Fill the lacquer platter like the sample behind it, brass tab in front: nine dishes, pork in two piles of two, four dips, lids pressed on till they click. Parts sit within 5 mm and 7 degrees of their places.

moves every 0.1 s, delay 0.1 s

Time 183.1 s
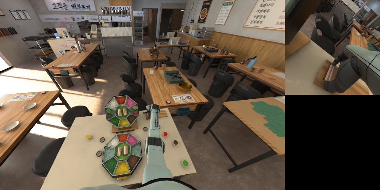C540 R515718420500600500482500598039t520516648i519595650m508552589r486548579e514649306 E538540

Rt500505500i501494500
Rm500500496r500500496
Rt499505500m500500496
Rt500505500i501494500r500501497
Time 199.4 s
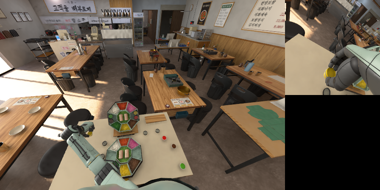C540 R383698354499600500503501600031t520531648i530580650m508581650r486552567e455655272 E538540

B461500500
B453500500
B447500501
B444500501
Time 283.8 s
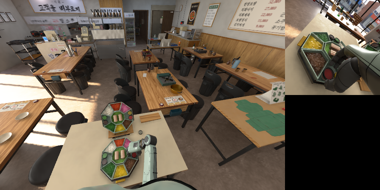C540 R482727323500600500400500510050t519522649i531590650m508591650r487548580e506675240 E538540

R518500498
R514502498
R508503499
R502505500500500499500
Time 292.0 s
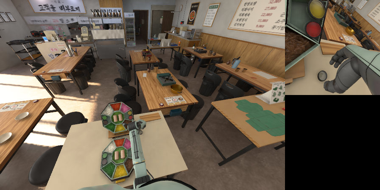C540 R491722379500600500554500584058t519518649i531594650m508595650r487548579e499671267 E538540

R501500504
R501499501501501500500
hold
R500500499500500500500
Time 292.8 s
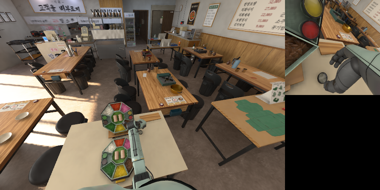C540 R492727380500600499556500583058t519518649i531594650m508595650r487548579e498670269 E538540

R501524500
R500525500
R500523500t500503500i500498500m500498500
R500519499t500507500i500495500m500494500
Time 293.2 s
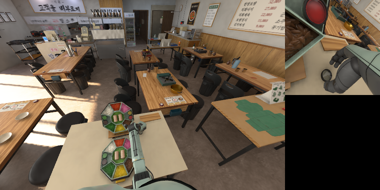C540 R492736380500600499556500583058t519518649i531594650m508594650r487548579e498670269 E538540

R500515499t500510500i500491500m500491500
R500510500t500511500i500489500m500490500
R500506500t500501500i500499500m500499500
Rt501505499i499498500m500497499r500500498
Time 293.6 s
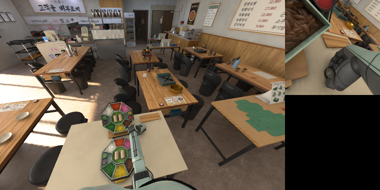C540 R492741380500600500556500583040t519527649i531586650m508586650r487548579e498670270 E538540

Rt501507498i499498499m500497498r500500496
Rm500496499
Ri500496499m500496499r500500496
Rr500500497
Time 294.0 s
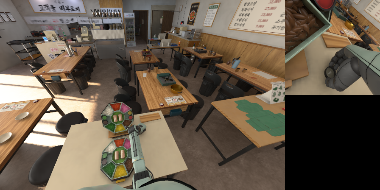C540 R492741380500600500556500583038t520529648i531585650m508585649r487548575e498670270 E538540

Rr500500497
Rr500501497
Rr500501497
hold
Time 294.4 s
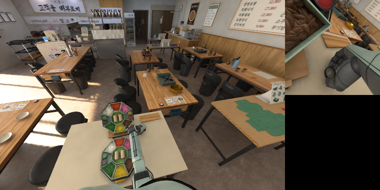C540 R492741380500600500556500583037t520529648i531585650m508585649r487549571e498670270 E538540

Rr500501497
R500497500
R500492500
R500484500t500506499r500502498
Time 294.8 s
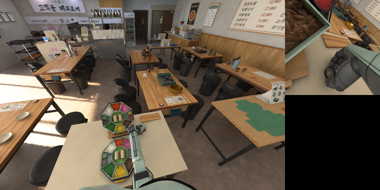C540 R492739380500600500556500583037t520529648i531585650m508585649r487550568e498670269 E538540

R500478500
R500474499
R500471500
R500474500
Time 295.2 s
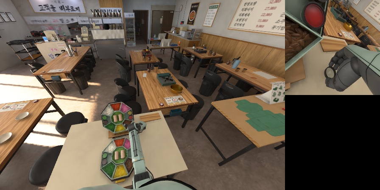C540 R492727380500600500556500583037t519529648i531585650m508585649r487552567e499671269 E538540

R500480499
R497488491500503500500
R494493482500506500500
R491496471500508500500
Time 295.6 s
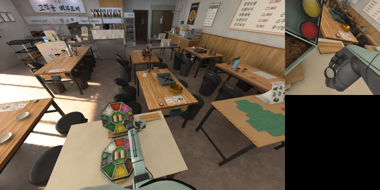C540 R491722374500600500561500579033t519532648i531583649m508583649r487552567e498671266 E538540

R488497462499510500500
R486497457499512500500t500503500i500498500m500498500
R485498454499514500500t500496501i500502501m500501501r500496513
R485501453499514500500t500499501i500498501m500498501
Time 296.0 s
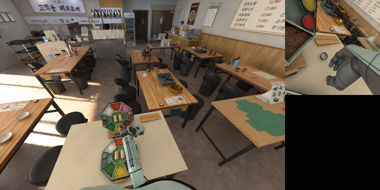C540 R485720358500600500573500568028t520535647i531582649m508581649r487551569e499674255 E538540

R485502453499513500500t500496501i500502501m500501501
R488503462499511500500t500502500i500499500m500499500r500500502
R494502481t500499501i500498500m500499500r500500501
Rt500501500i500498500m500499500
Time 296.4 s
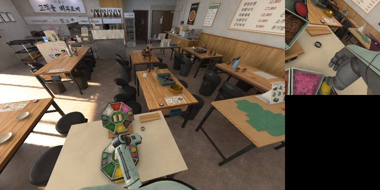C540 R481721343500600501582499557030t520533649i531581650m508580650r487548580e501675248 E538540

Rt500504499i500496499m500497499r500500499
R500500500500500500500t500501500i500499500m500499500r500501500
Rt500495502i500506502m500496498
Rt499479503i497518503m498482484r500500501
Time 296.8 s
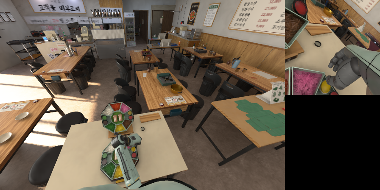C540 R481721342500600501582500557028t519533649i531580650m508578649r487549579e500675247 E538540

Rt500470502i494535501m499473461
Rt500461498i493534498m500480454
Rt501471497i494527496m501492463
Rt500482496i494513496m501498481
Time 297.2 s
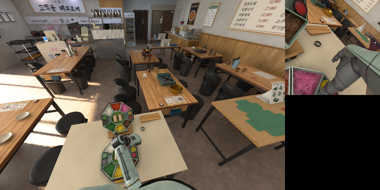C540 R481721342500600501582500557074t519494649i524619650m507553601r487548580e500675247 E538540

Rt500493498i496506498m501498492
Rm500500494
Rt500499500
Rm500501497
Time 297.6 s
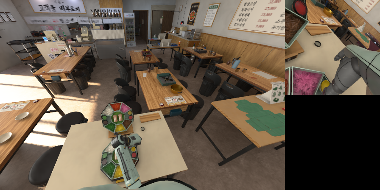C540 R481721342500600501582500557084t519486647i520625648m508552590r487548580e500675247 E538540

R501500501t500507502i500498501
R503499507500496500500t500510501i500495501
R505498515500492500500t500511501i500492501
R509496524500488500500t500510500i500490501
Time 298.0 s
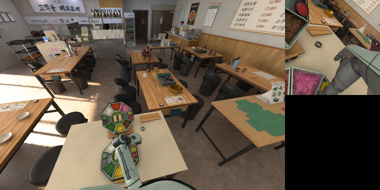C540 R482721346500600500579500561071t520496649i520619650m508552590r487548580e500675248 E538540

R512496532500483500500t500509500i500490501
R514496539501480500500t500510500i500490500
R515496542501478500500t500511500i500489500
R516498543501477500500t500511500i500490500
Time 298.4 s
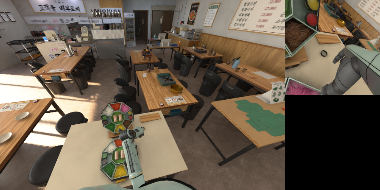C540 R488719362500600499558500582053t520508649i520606650m508552590r487548580e500674254 E538540

R516499543501477500500t500509500i500490500
R515500542501478500500t500501500i500498500m500500499r500500499
R514501541501479500500t500505500i500494500m500500497r500500497
R513502535501481501500t500500499i500499500m500501500r499500500
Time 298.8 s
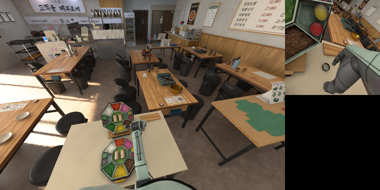C540 R494720380500600499527501596042t520515649i520598650m508552589r487548579e502672266 E538540

R511502529501484501500m500500501r500500501
R508502520501489500500t500505499i500494499m500500499r500500499
R504501512501494500500t500500501i500499500m500500501r500500501
R502500506501497500500t500500501
